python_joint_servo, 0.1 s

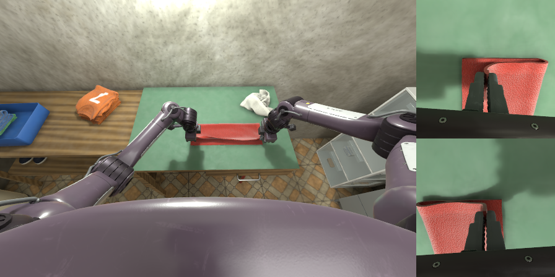R joints 68 45 -102 75 -51 -13 28, 534 -287 49, 16 -1 -99, -99 0 -16, 3. L joints 33 11 -39 65 -62 -64 3, 540 79 49, 16 0 -99, 99 0 16, 5. Torso joints 825. Base. Head 0 60. Camera 123 -1 759, 50 0 -87, 0 -100 0
right.servo_j([1.185, 0.781, -1.776, 1.311, -0.894, -0.230, 0.492])
right.gripper.move(0.003)
left.servo_j([0.575, 0.196, -0.675, 1.128, -1.075, -1.119, 0.049])
left.gripper.move(0.005)
torso.move(0.825)
base.move(0.000, 0.000, 0.000)
head.move(-0.001, 1.048)

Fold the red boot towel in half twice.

right.servo_j([1.175, 0.753, -1.778, 1.263, -0.906, -0.204, 0.484])
right.gripper.move(0.004)
left.servo_j([0.587, 0.179, -0.675, 1.076, -1.073, -1.110, 0.034])
left.gripper.move(0.006)
head.move(0.000, 1.047)
